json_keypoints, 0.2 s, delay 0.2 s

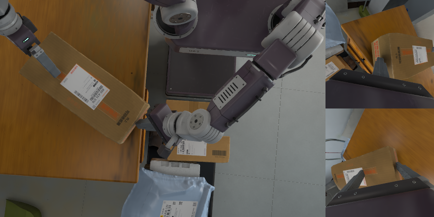R 258 -568 958, 37 19 -91, -51 -77 -37, 110. L 416 -273 910, 0 -62 -79, -72 -55 43, 0. Camera 434 -213 1704, -9 0 -100, -7 100 1
{"right": {"points": [213.8, -590.6, 1066.9, 291.5, -517.3, 981.9, 224.7, -617.8, 933.6]}, "left": {"points": [416.4, -198.8, 1004.2, 408.9, -278.6, 914.3, 423.2, -267.7, 905.7]}}

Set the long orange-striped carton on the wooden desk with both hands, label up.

{"right": {"points": [205.7, -628.7, 1045.4, 288.4, -558.5, 962.6, 217.4, -654.9, 912.0]}, "left": {"points": [421.7, -253.1, 984.5, 410.2, -334.6, 896.6, 425.1, -324.6, 887.7]}}
